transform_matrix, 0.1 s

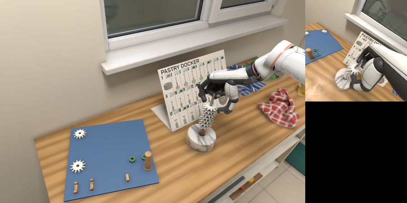R 628 -233 217, -4 15 -99, 95 32 1, 34, tips 22 28 161, 22 105 163, 9 62 105, -14 57 93, -31 55 84. Base. Camera 165 193 725, 71 -28 -65, -33 -94 4
matrix: -0.315 0.949 -0.035 0.628 0.936 0.316 0.152 -0.233 0.156 0.015 -0.988 0.217; gripper: 0.034; thumb: 0.022 0.028 0.161; index: 0.022 0.105 0.163; middle: 0.009 0.062 0.105; ring: -0.014 0.057 0.093; little: -0.031 0.055 0.084
base: 0.000 0.000 0.000

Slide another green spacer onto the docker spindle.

matrix: -0.314 0.949 -0.035 0.634 0.936 0.316 0.153 -0.251 0.156 0.015 -0.988 0.230; ring: -0.014 0.058 0.093; little: -0.030 0.056 0.084
